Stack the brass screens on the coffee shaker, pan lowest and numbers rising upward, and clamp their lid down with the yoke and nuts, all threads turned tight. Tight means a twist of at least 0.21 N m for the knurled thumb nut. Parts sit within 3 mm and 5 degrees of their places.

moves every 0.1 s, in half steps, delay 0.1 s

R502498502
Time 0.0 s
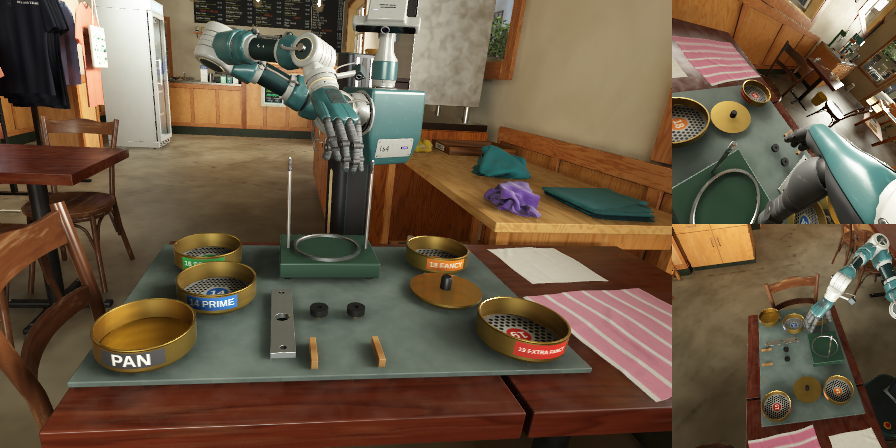C519 R504539460500600500551500414096t515488623i521606624m504606625r487607622l472604602e426487532

R502494502
R502480502e498484502
R502462502e498466502
R502452502e498458502
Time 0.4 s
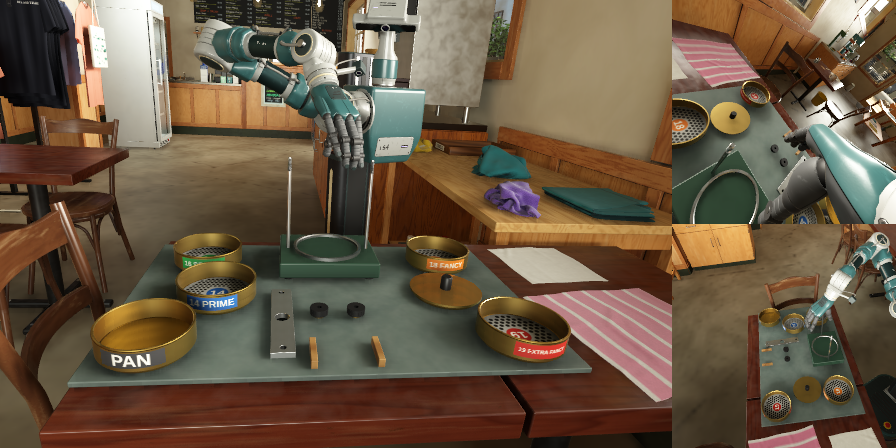C519 R504536460501600500551500414096t515488623i521606624m504606625r487607622l472604602e426486532

R502452502e498460500
R502456502e498460500
R502466502e498460500
Re498476502
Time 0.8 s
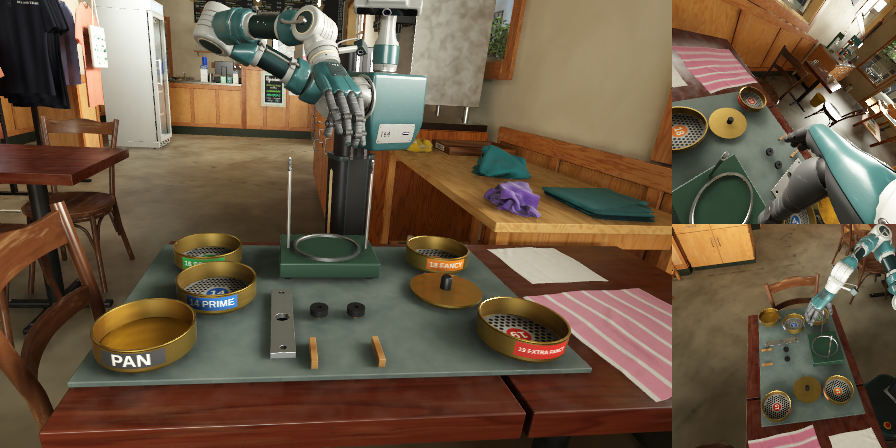C519 R504526460501600500551500414096t515488623i521606624m504606625r487607622l472604602e426477532

hold
hold
hold
hold
hold
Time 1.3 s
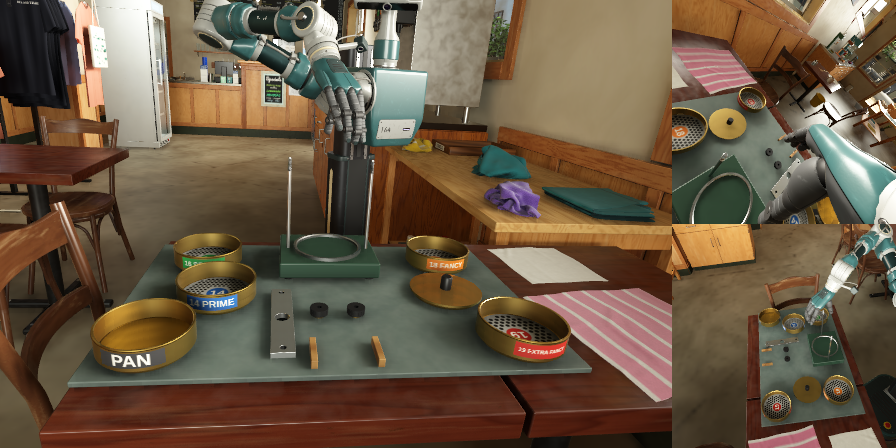C519 R504525460501600500551500414096t515488623i521606624m504606625r487607622l472604602e426473532

B501495495
B503486486
B505475476
B506467469
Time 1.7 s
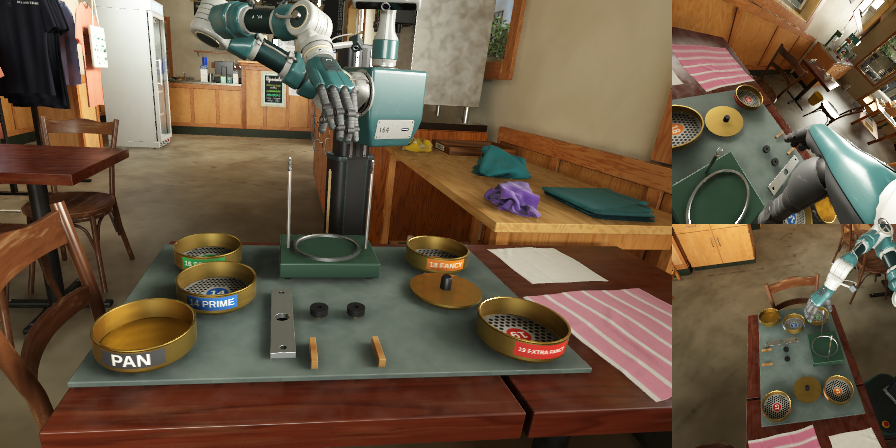C519 R499525458500600500549500413096t515488623i521606624m504606625r487607622l472604602e423473532

B507460463
B508457459
B508455458
B507457459
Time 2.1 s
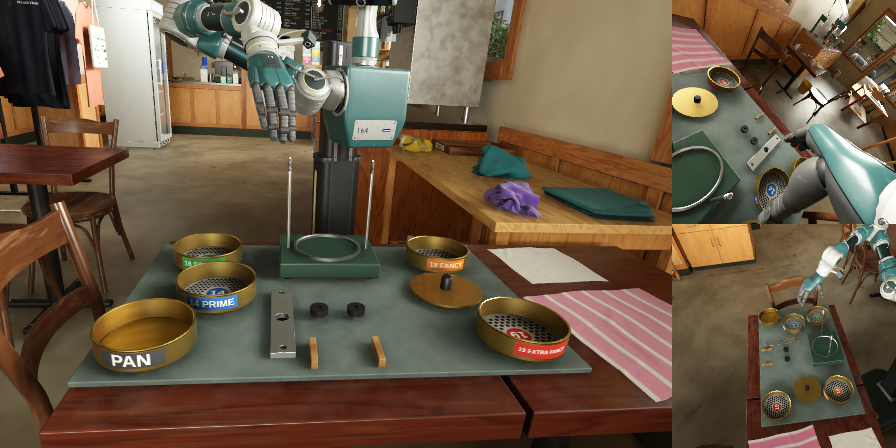C519 R466525450501600500537500407096t515488623i521606624m504606625r487607622l472604602e400473533

B507461463
B506468468
B504475476
B502485485
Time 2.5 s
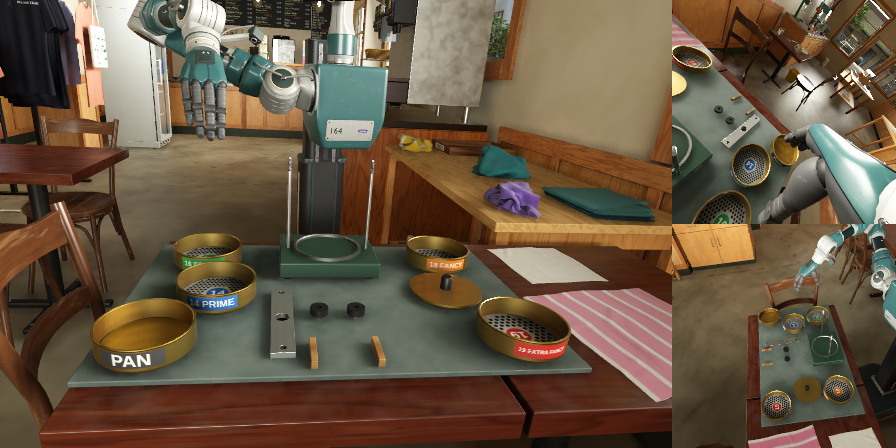C519 R441525447501600500528500404096t515488623i521606624m504606625r487607622l472604602e384473537

hold
hold
hold
hold
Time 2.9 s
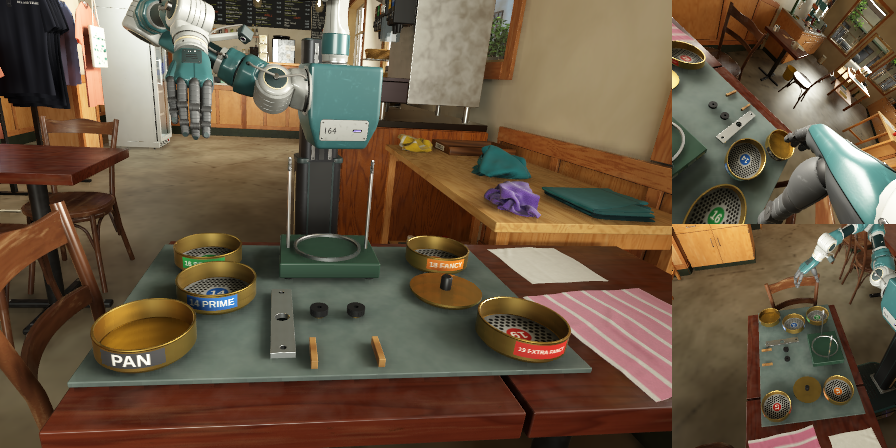C519 R440525447500600500527500404096t515488623i521606624m504606625r487607622l472604602e383473537

hold
hold
hold
hold
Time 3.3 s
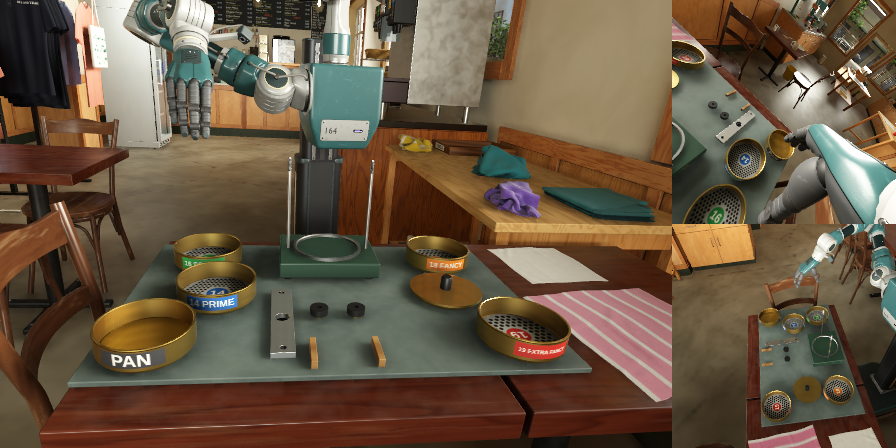C519 R439525447501600500527500404096t515488623i521606624m504606625r487607622l472604602e383473537

hold
R498500498500502498500
R486504490500508496500e492520496
R475508477502516494500e484536488
R461516465504522490500e481550479
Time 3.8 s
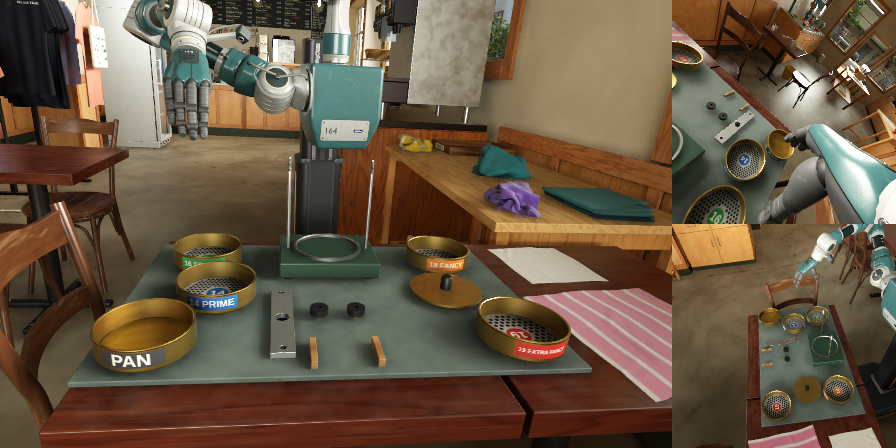C519 R438525446502600500525499403096t515488623i521606624m504606625r487607622l472604602e382475537

R453526455504530488500e479564471
R449536447506536486500e481574460
R450548441510538486500e485580450
R454562437514540488500e492584440
